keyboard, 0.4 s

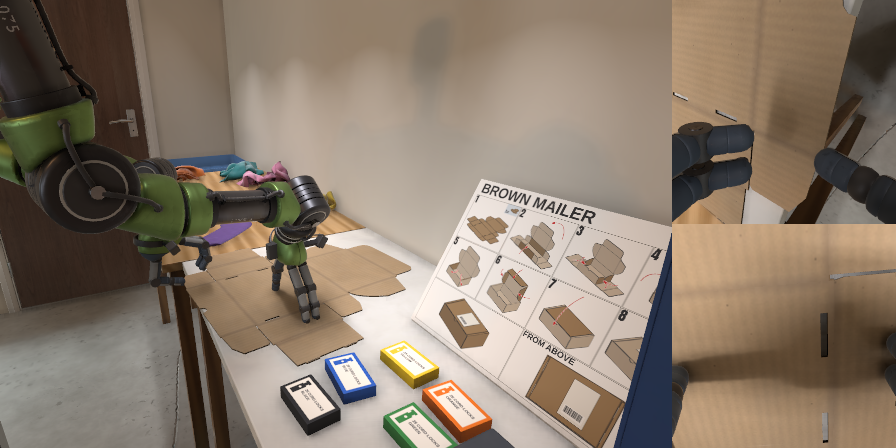R -94 426 770, 2 100 1, 57 0 -82, 126, tips 0 -75 146, 12 75 146, -12 76 145. L -316 403 832, 41 86 29, -69 51 -52, 36, tips 0 27 129, 12 -26 131, -12 -26 131. Base. Camera 1222, 0 32 95, 100 1 0

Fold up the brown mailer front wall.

R> x8 index 0 -1 0 middle 0 -3 2 L> f2 s1
